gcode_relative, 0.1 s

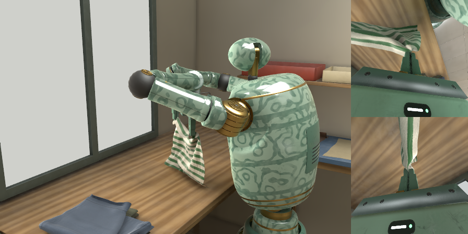R 535 -92 246, -4 5 -100, 49 87 3, 2. L 333 102 249, 3 -5 -100, -72 69 -6, 3. Base. Camera -390 1366 685, 52 -82 -25, -84 -53 -1

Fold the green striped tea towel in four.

T1 G91 G1 X-8.8 Y-3.0 Z10.0 A0.5 B0.6 C-2.3 S0.0
T2 G91 G1 X-1.2 Y4.5 Z10.4 A-0.5 B-0.5 C-2.1 S5.7
